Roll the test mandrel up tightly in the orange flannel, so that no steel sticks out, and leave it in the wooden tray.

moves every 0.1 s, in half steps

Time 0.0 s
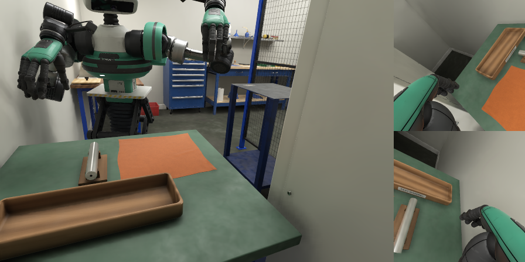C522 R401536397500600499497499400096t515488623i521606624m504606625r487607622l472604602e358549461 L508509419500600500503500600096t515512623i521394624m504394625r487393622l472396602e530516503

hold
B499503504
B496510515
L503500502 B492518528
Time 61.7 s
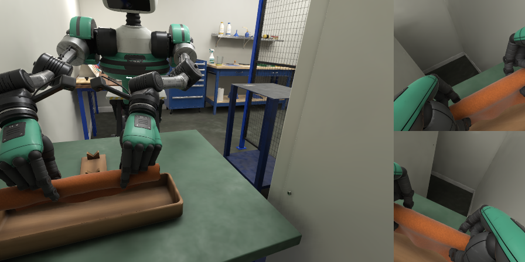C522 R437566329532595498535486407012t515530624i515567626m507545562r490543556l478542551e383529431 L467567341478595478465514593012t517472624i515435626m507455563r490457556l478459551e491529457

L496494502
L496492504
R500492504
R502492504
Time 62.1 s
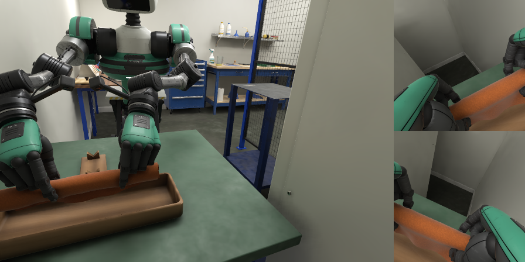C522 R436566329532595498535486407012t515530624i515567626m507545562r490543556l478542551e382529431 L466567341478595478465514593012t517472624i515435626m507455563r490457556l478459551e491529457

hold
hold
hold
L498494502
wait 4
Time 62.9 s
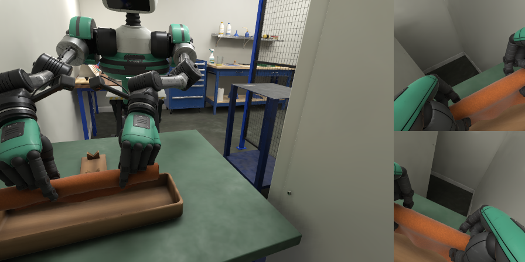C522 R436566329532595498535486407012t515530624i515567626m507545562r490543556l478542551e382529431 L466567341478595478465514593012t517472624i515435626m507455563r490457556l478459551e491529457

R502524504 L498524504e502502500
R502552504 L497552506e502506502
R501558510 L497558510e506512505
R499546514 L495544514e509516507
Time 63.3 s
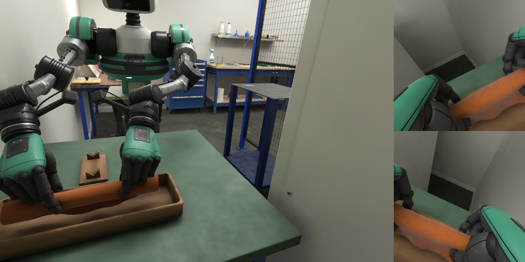C522 R436575329532595498535487407012t514530624i515567626m507545562r490543556l478542551e383532432 L466576341478595478465514593012t517472624i515435626m507455563r490457556l478459551e492530457

R494538520 L490536519e511522511
R494530524 L490528523
R494524520 L490524519
R499520514 L495520514
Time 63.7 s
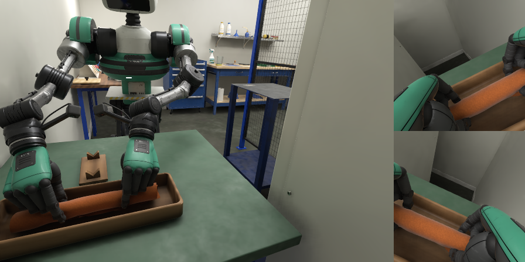C522 R435582333532595498535486407012t514530624i515567626m507545562r490543556l478542551e380539435 L465583345478595477465514593012t517472624i515435626m507455563r490457556l478459551e494535460

R501510508
L498500504
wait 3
R502498502 L498498502
Rt504533486i507462483m500500502r500499501l500499501 Lt502467486i507537482m500500501r500501501l500500501
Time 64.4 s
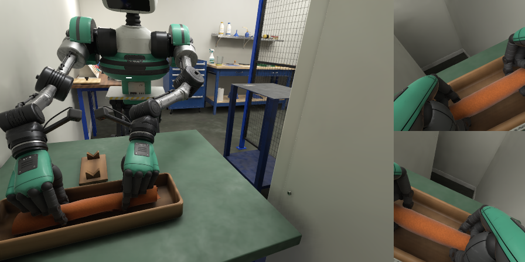C522 R435585334532595498535486407011t514530624i515567626m507545562r490543556l478542551e379540435 L464585346478595477465514593012t517472624i515435626m507455563r490457556l478459551e494536460

Rt502513495i503482494m500499505r500500503l501499504 Lt500486496i503516494m500501505r500503503
Rt501493500i501504499m500498509r500498508l500499505 Lt498506500i500494499m499501510r500503508l501502505
Rt501488500i500509499m500499505r500498505l501499505 Lt498511500i500489499m500501506r500501505l500502504
Rt501488501i500511500r500499503l500499503 Lt499513500i500489499m500500503r500500503l500501503
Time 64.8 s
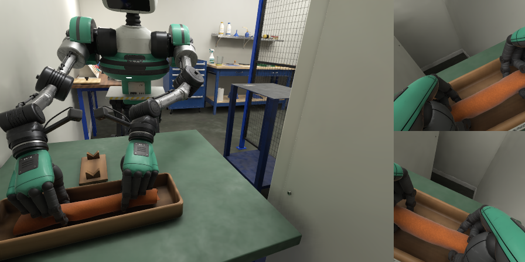C522 R435585334532595498535486407019t515523624i515571625m507543570r490541563l478540556e380540435 L464585346478595477465514593018t515476624i515429625m506457571r490460562l478460555e494536460

Ri500507500m500500505r500500502 Lt499511500m500500502r500500502l500500502
Rt500498500i500502500l500500502 Lt499507500i500498500m500500504
Ri500499500r500500502 Lr500500502l501500502
R498492502 L500492502r500500502
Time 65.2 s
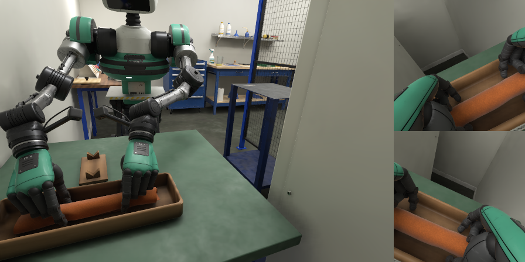C522 R435584334532595498535486407029t516517624i515577625m507543574r490541565l478540558e380540435 L464585346478595477465514593028t515483624i515423625m506457574r490460564l478460557e494536460

R500480502r500499501 L500476502i500501500l500500502
R500462500r500499501l501499501 L502454502
R500446500 L502436502t500500501
R500436500 L508426503t501497500
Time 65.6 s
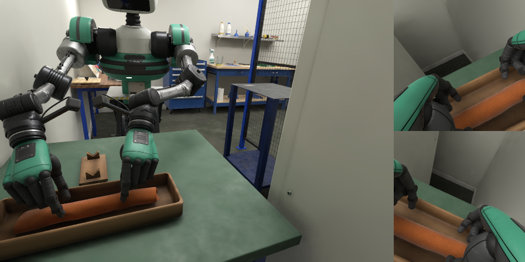C522 R435577334532595498535486407028t515517624i515576625m507543575r490540566l479539559e378539435 L464576346478595477465514593032t514487624i515424625m507457575r490460566l478460559e496534460

R502432502 L516422506500498500500t501496500
R508428503 L533424513e544480504
R514422505 L552430519e557482512
R519420508 L564434524
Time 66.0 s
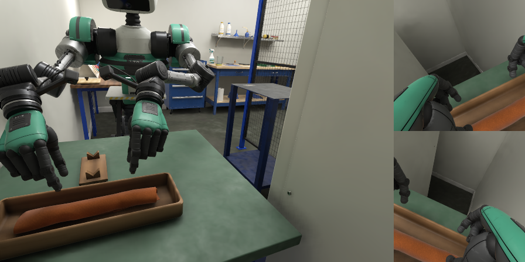C522 R436562334532595498535486407028t515517624i515576625m507543575r490540566l479539560e377535433 L471560348479595477464514592028t515483624i515424625m507457575r490460566l478460559e505530461

R521422510 L566438526
R515444508 L546454519
R506476503 L519480508
hold
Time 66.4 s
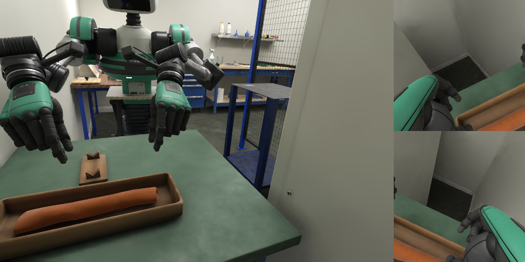C522 R440550336532595498535486407028t515517624i515576625m507543575r490540566l479539560e378532431 L481550352478595477464514592028t515483624i515424625m507457575r490460566l478460559e513529463

hold
hold
hold
hold
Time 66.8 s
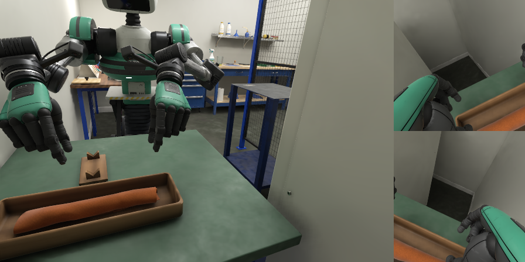C522 R439550336532595498535486407028t515517624i515576625m507543575r490540566l479539560e378532431 L480551352478595477464514592028t515483624i515424625m507457575r490460566l478460559e513528463

R502498500 L502500500
hold
hold
hold
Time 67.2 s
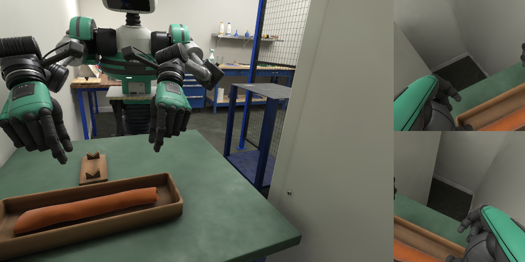C522 R440550336532595498535486407028t515517624i515576625m507543575r490540566l479539560e378531431 L481551352478595477464514592028t515483624i515424625m507457575r490460566l478460559e513528463

hold
hold
hold
hold
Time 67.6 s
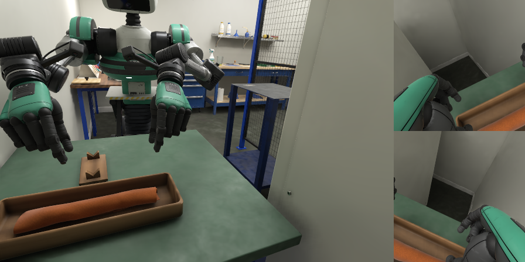C522 R440550336532595498535486407028t515517624i515576625m507543575r490540566l479539560e378531431 L481551352478595477464514592028t515483624i515424625m507457575r490460566l478460559e513528463

hold
hold
hold
hold
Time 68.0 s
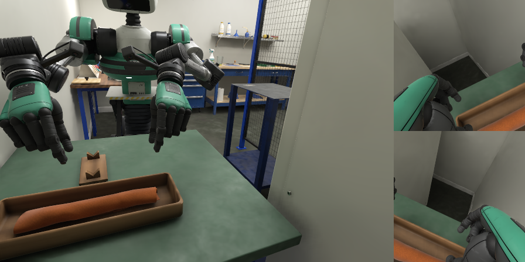C522 R440550336532595498535486407028t515517624i515576625m507543575r490540566l479539560e378531431 L481551352478595477464514592028t515483624i515424625m507457575r490460566l478460559e513529463

done
